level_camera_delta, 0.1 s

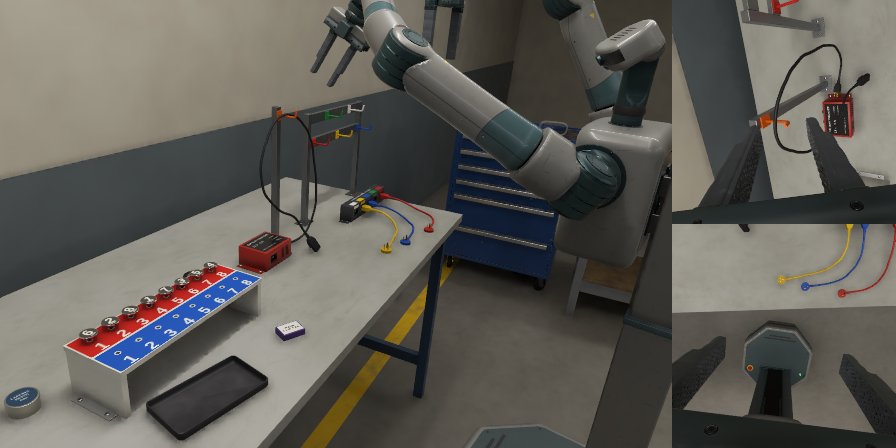R 275 72 1406, 0 100 0, 61 0 79, 128. L -27 142 1439, -45 86 23, 76 51 -40, 50. Camera 662, 2 37 93, 100 -5 0

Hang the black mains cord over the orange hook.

R500500501 L503500498500500499501
